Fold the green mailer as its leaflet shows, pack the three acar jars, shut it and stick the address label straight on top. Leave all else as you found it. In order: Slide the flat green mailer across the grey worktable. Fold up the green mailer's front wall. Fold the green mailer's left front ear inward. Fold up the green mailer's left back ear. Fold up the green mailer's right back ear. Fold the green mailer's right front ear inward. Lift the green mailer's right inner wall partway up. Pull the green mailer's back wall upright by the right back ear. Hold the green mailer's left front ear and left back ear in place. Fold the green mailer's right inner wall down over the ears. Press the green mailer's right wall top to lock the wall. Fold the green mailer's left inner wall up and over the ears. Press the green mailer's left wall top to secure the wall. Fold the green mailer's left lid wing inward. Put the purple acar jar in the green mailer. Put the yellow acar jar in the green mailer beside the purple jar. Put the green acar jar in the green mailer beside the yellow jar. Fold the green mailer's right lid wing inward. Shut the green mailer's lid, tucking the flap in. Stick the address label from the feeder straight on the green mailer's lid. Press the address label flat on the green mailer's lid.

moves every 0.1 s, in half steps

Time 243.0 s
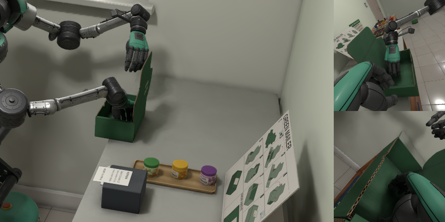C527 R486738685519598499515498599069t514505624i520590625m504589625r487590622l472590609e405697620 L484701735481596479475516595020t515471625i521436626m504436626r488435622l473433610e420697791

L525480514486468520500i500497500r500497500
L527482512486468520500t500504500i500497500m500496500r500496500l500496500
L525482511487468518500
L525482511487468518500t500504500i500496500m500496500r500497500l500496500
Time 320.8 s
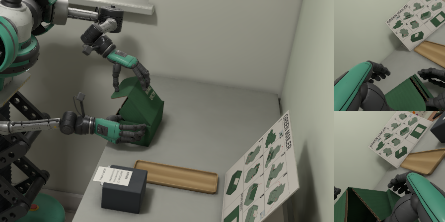C527 R496722666579503562562500421073t515504625i521591625m504591625r488591622l473592608e361736661 L490699682529595491408531526085t515505624i521404626m504404625r487404622l473408608e462671778

L510520501500498500500m500505500l500501501
Rt497500499 L510522501502498501500t500494500i500503500m500505500r500505500
L511520499502498504500t500489500i500508500m500505500r500506500l500504501
Rt496499500 L511518499504500508500t500490500i500508500m500505500r500506500l500504501
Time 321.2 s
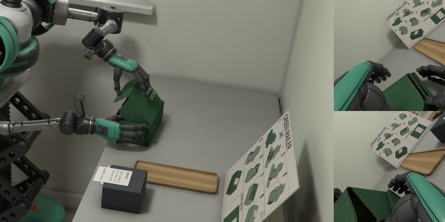C527 R497722666579503562562500421071t516505624i521591625m504591625r488591622l473592608e361736661 L491703682528596492408529525073t515498624i521410626m504411625r487411622l473410609e462672778

Rt496498500 L513516500504500514500t500489500i500509499m500505500r500505500l500506500
L513516500504500517500t500494500i500503500m500505500r500505500l500505500
Rt496498500 L511514499t500501500i500504500m500505500r500505500l500504500
L508512499500500497500i500505500m500505500r500505500l500504500
